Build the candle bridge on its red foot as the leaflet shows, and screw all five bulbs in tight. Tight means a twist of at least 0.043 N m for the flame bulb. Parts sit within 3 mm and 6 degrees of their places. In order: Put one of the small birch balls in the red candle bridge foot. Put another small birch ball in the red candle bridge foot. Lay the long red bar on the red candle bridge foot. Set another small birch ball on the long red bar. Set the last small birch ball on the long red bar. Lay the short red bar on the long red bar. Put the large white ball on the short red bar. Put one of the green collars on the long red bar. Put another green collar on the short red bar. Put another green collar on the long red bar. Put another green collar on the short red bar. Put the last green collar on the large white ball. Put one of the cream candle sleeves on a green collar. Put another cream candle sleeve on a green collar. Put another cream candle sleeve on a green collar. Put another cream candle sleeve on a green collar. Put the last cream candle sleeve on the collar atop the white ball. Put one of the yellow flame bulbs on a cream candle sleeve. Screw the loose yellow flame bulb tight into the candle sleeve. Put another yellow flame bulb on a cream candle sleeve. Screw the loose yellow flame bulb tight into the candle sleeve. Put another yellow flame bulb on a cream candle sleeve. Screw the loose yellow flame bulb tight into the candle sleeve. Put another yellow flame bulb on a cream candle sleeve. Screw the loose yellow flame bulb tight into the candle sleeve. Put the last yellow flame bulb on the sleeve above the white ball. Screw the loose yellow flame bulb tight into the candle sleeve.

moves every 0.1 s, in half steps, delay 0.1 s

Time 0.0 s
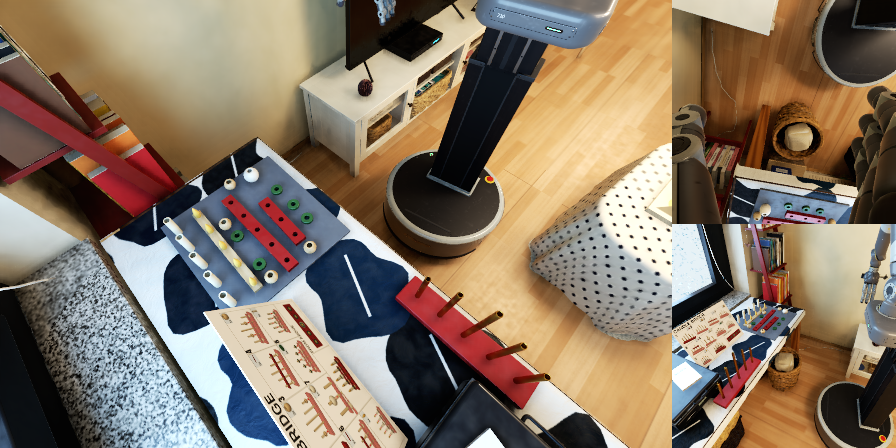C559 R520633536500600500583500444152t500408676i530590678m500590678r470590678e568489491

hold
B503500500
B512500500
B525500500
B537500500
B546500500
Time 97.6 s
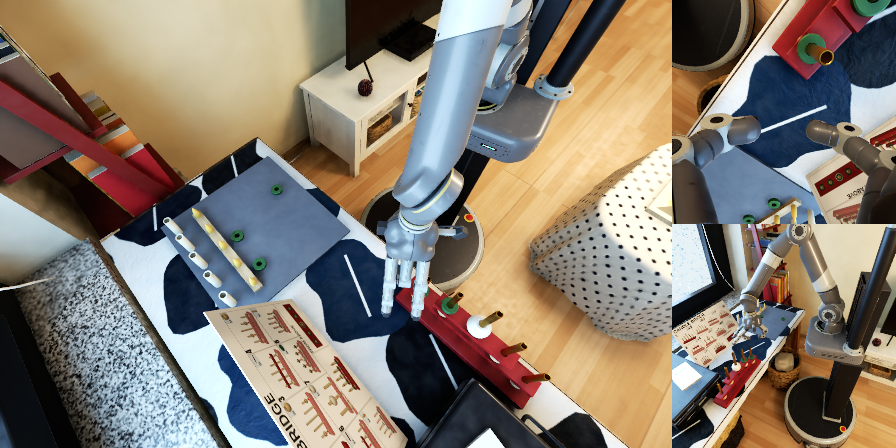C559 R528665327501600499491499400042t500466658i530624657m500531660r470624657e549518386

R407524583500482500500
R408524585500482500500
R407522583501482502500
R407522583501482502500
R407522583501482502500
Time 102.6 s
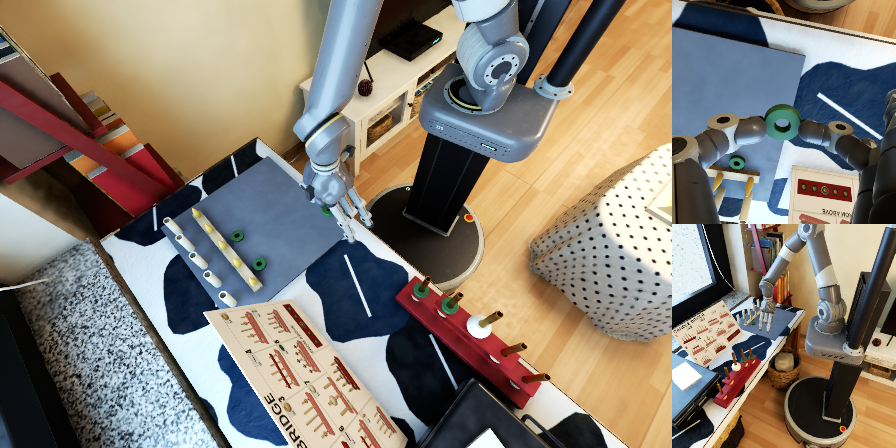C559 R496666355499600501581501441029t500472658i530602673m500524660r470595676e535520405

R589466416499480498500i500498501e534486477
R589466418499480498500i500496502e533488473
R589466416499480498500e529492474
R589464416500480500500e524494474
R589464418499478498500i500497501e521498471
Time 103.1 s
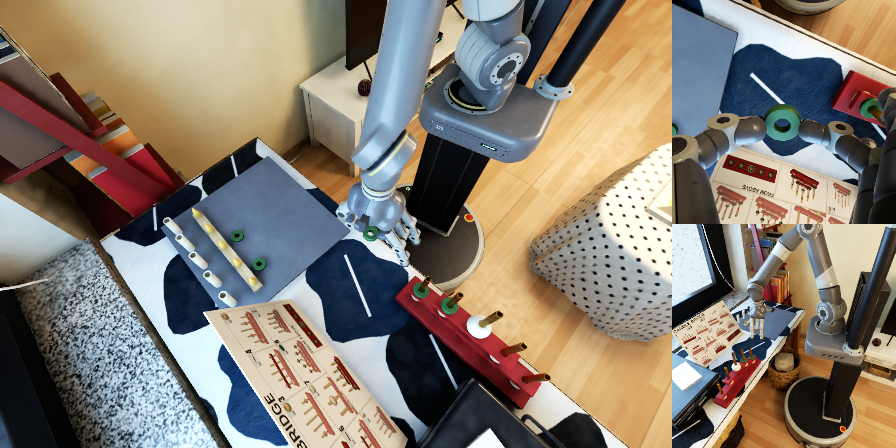C559 R521656332499600501591501458029t500472658i530598675m500524660r470595677e545517397

R589466416499478498500e518500468
R589466416499480498500e512504464
R587466419499480498500e509508460
R587466419500480500500e510512458
R589464416500480500500
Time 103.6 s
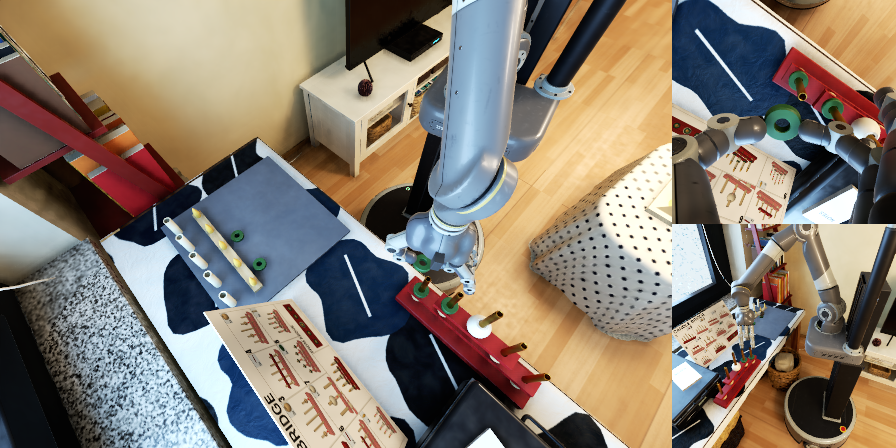C559 R546646309499600501597501477029t500472658i530595676m500524660r470595677e549518387

R590464416499480498500
R589466416499478498500
R587466419499478498500
R589466418500480500500
R589470418498480501500
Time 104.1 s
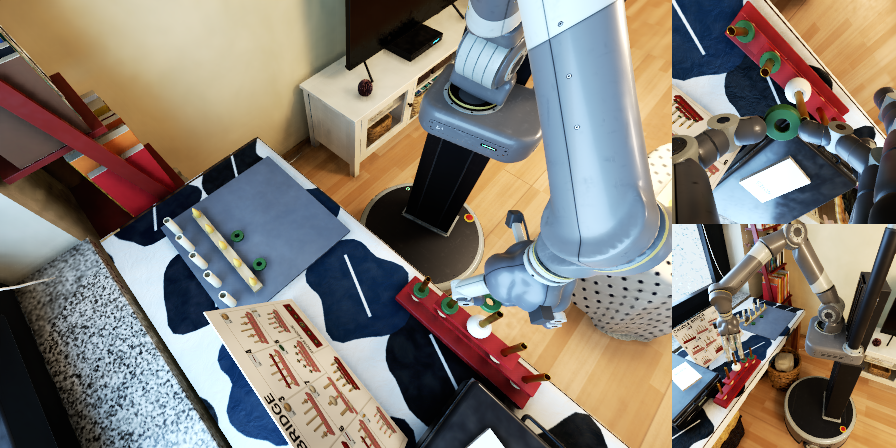C559 R574635284499600501600501499028t500472658i530595676m500523660r470595677e553525370

R590484416497480499500
R589504416499480498500
R577540427500480500500
R562574443498480501500
R536588465497482499500
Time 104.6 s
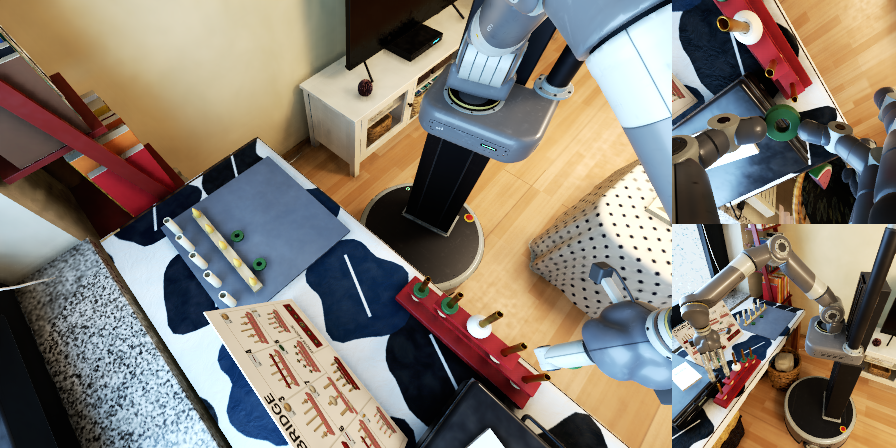C559 R595639265499600502599500516028t500472658i530595676m500523660r470595677e561540348

R516582486497484499500
R500550496
R498516501
hold
hold
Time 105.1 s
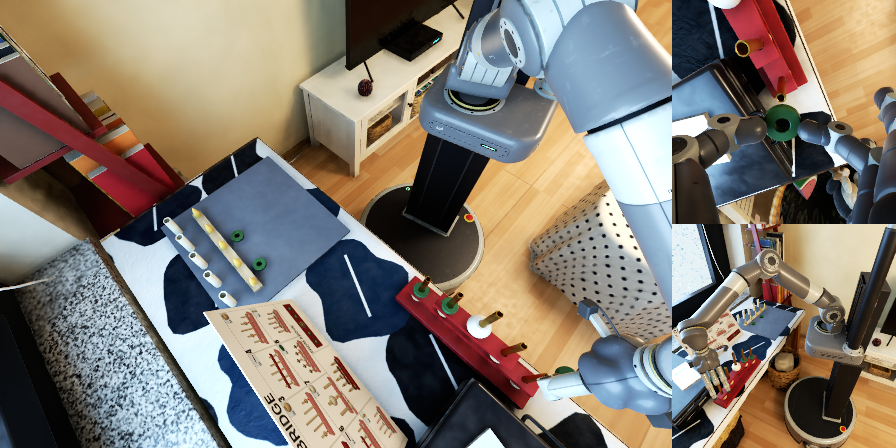C559 R598653261499600501597500525028t500472658i530595676m500523660r470595677e561545344

R495516504497498499500
R493532509e481506501
R495538508497500499500
R496538501
R500534500
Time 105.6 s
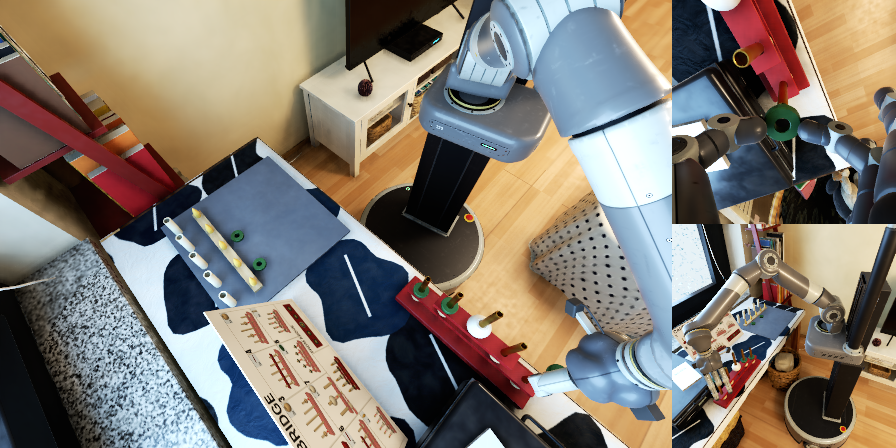C559 R597661262500600499597500525028t500472658i530595676m500523660r470595677e558547343

R500528500
R499524503
R500528500
R500548500
R500570500
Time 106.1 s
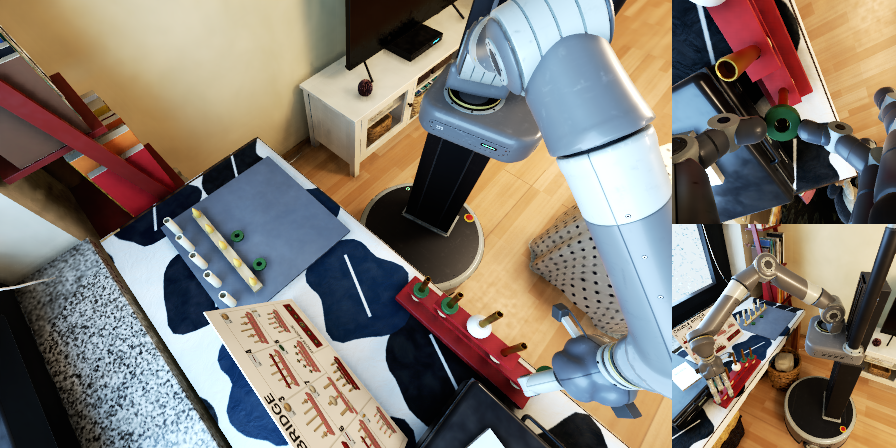C559 R597670262500600499597500525028t500472658i530595676m500523660r470595677e558552339

R499582498
R499576498i500499500m500495498
R500550500t500501500m500498500
R498522501t500499500i500501500m500501500
Rt500497500i500501500m500502500
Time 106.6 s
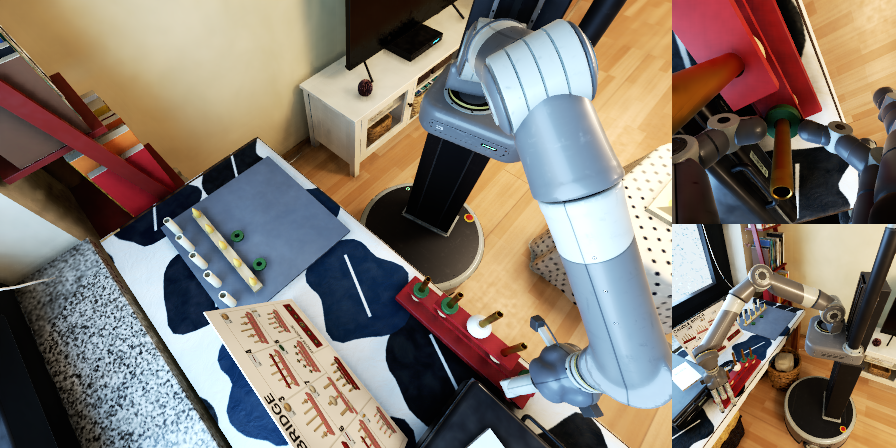C559 R597686262500600499597500525028t500472658i530595676m500523660r470595677e559561334

R501500502t500496500m500504500
Rt500495500i500509495m500507500r500510495
Ri500517491r500517491
Rt500498500i500517490r500518489
Ri500516489r500514490
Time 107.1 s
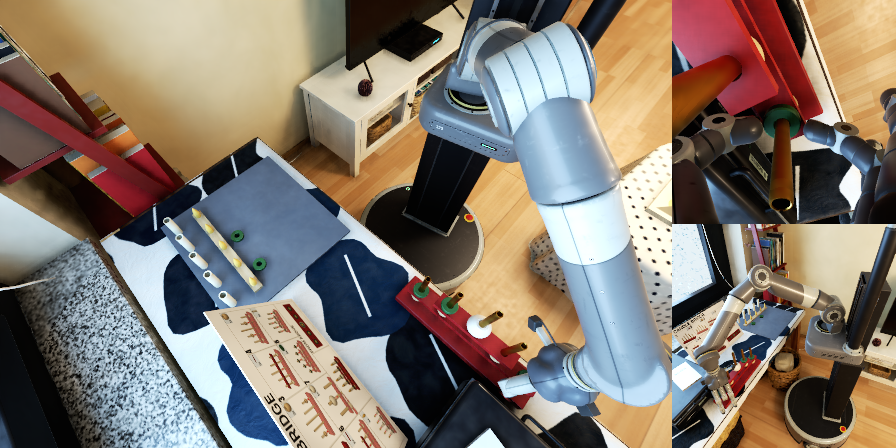C559 R597687262500600499597500526039t500467658i530608670m500530660r470607670e559561334

R500492500t500499500i500511491m500501500r500512491
R500446500500504500500i500510492r500510492
R498398501500510500500r500507494e495446532
R497374503500512500500e496438540
R491376505502512499500i500501499r500504496
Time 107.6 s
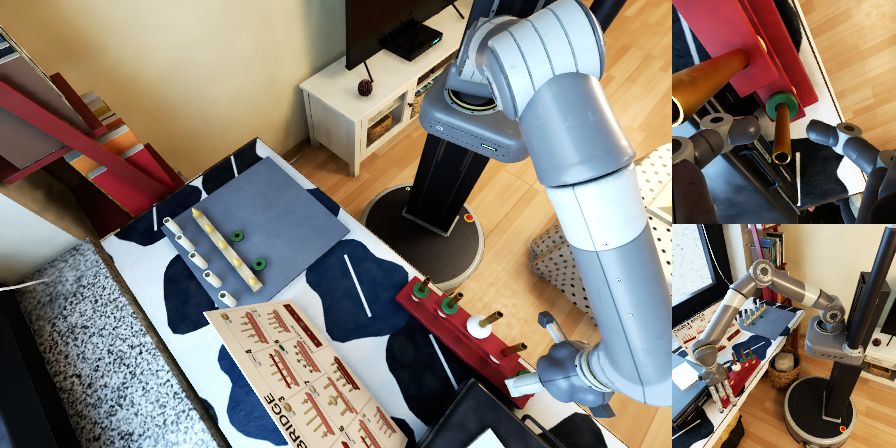C559 R597671262500600498598500521041t500466658i530624657m500531660r470621660e558550341

R476382511503512501500
R459390522503512501500r500505496
R431410534502510499500r500503497
R409436542502510499500i500502498r500503497
R395468549502512499500r500501499
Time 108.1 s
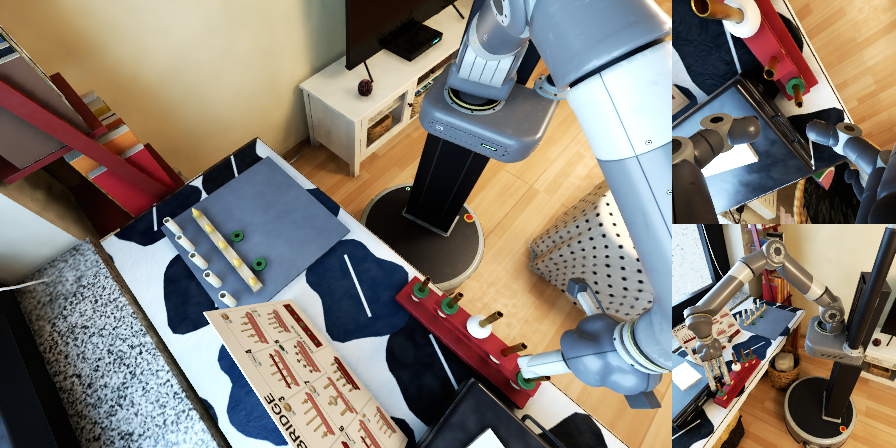C559 R585643268500600498599500511042t500466658i530623659m500531660r470624658e554534357

R390494553502512499500
R388510554502512499500e455482551
R387516552503512501500e457488546
R387520552503512501500
R389520552500512500500
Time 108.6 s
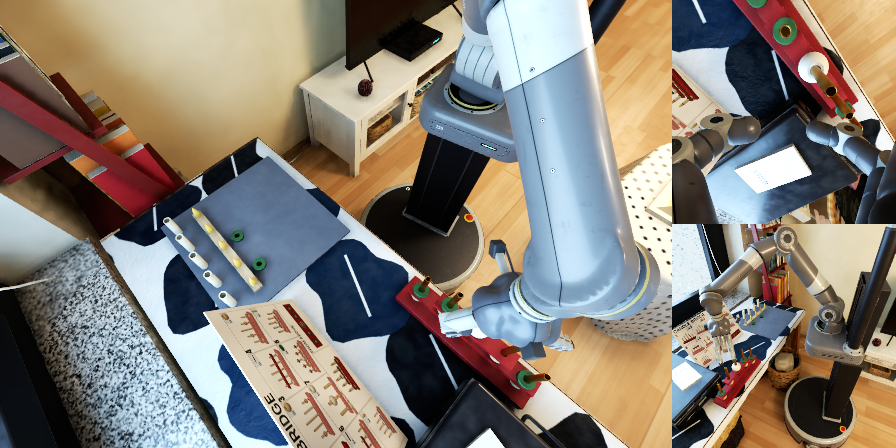C559 R555643282500600499600500499042t500466658i530623659m500531660r470625657e542528371

R389520552500512500500
R390520553500510500500
R390520553500510500500
R389518552503512501500
R389518552503512501500
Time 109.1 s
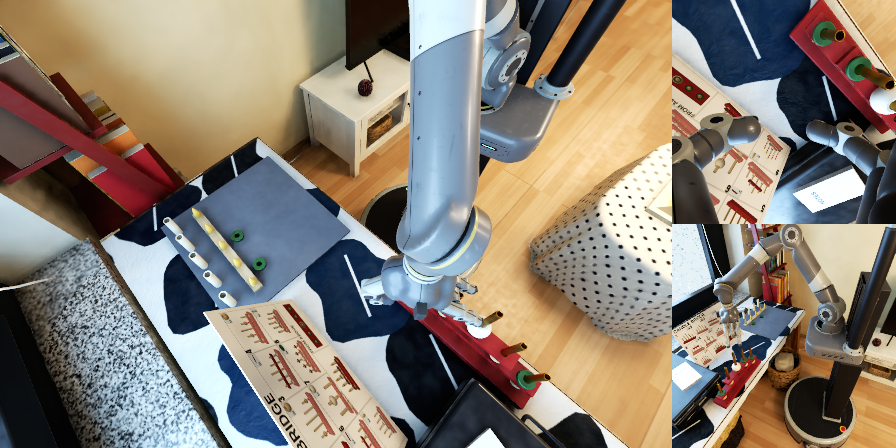C559 R524648297501600499599499489042t500466658i530623659m500531660r470625657e533528382

R389520552500512500500
R390520553500512500500
R388520554501512502500e460520530
R389520552501510502500
R389518552501510502500
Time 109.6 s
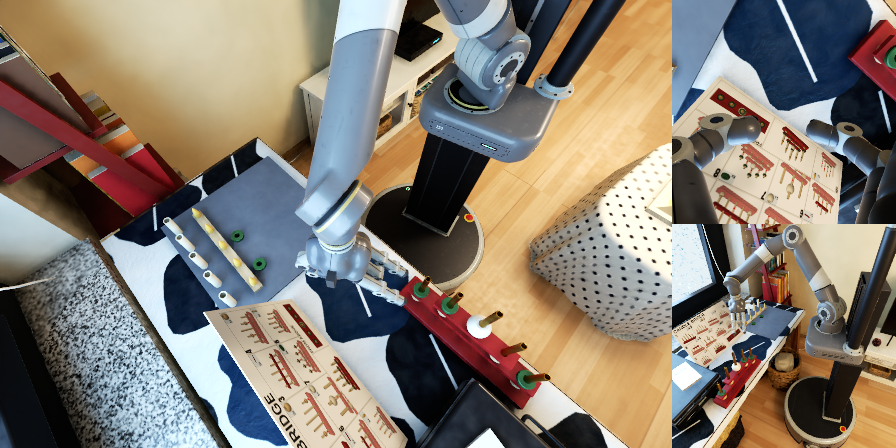C559 R493654311501600499597499478042t500466658i530623659m500531660r470625657e522533390

R389518552500512500500
R391520551500512500500
R389526552501512502500
R393532550499512503500
R400548547499510503500
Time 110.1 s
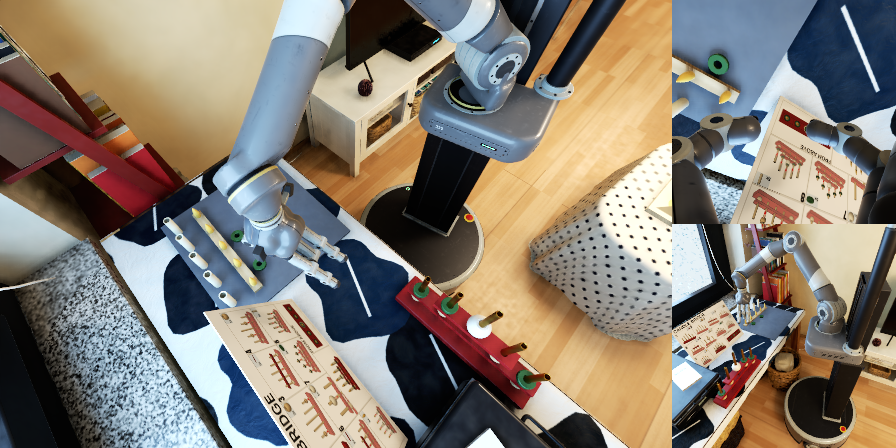C559 R459661327501600499594499466042t500466658i530623659m500531660r470625657e511543396

R408564545501510502500
R425586534500512500500
R443600525499512503500
R467598514499510503500e464566496
R485584506499508503500e475554494
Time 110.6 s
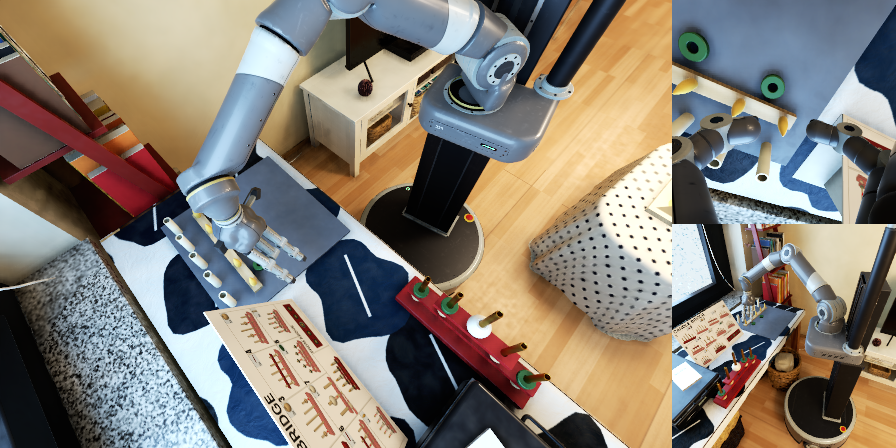C559 R441682336501600500590499457042t500466658i530623659m500531660r470625657e498562395

R496548500e488530496
R501514497
hold
hold
R503518503502500499500
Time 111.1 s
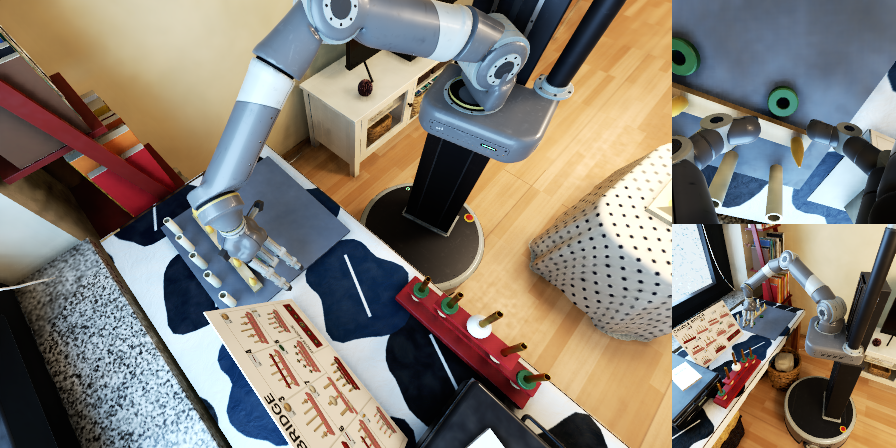C559 R439691336500600499589500455042t500466658i530623659m500531660r470625657e497566395

R505534507
R504536505
R501526502501502502500
R500524500
R501524497t500505500i500502498m500495500
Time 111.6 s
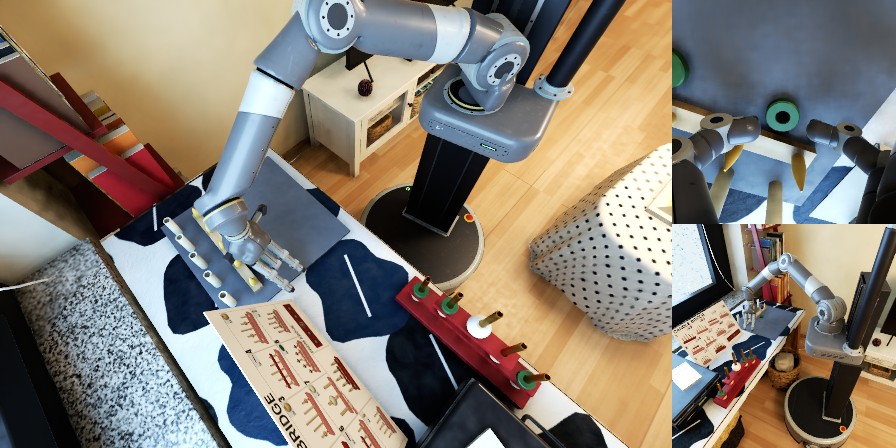C559 R440699337500600500589500454042t500466658i530623659m500531660r470625657e495570393

R499518498t500508500m500493500
R500508500t500503499i500501499m500497498r500498502
Rt500502500i500503497m500497500r500499500
Rt500502500i500503497m500495500r500500499
Rt500503500m500496500r500501499
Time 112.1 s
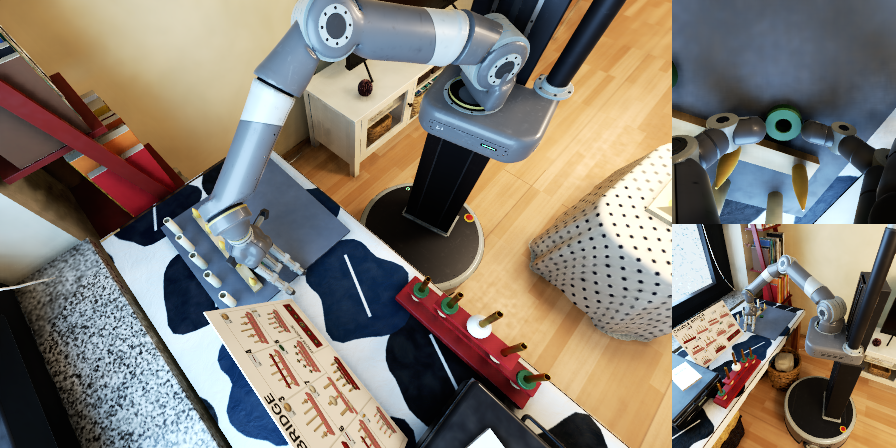C559 R440701337500600500589500454031t500471658i530622660m500526660r470623658e495572393

Rt500499500m500499500
Rt500501499i500502498m500497499r500499502
Rt500503498i500498501m500494497r500493506
R500496500i500494505
R500488500t500504498i500493505r500489508
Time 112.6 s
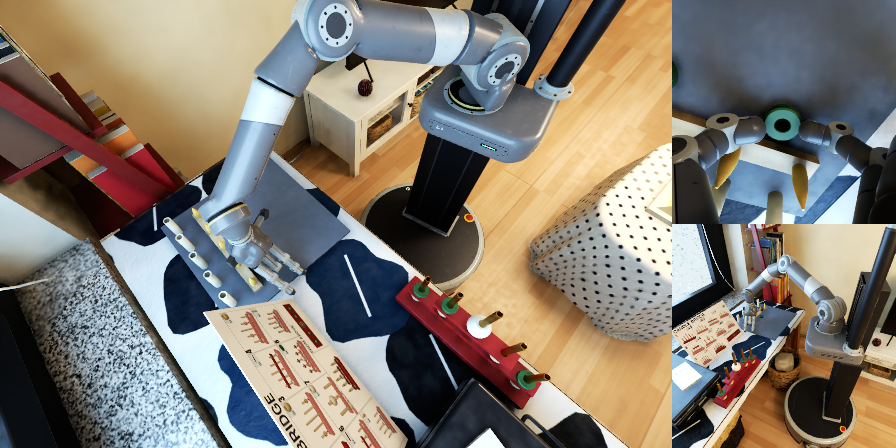C559 R440701337500600500589500454029t500471658i530617663m500524660r470619662e495572393

R504474499i500495504m500494498r500494505
R524440485i500495503r500497502
R547410470500498500500i500494504r500499500
R573412454500492500500
R589430446500488500500i500494503r500495503
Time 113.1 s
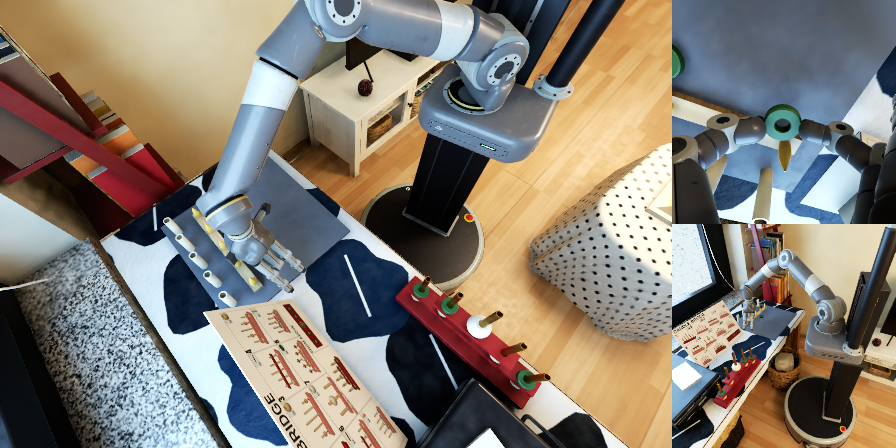C559 R447686332499600500590501455029t500471658i530608670m500524660r470608670e502557393

R596444441501484497500i500496502r500493504
R599450438501484497500i500496502r500493504
R601456437501484497500i500495503
R602458437502484499500r500496502e536466476
R602460437502484499500
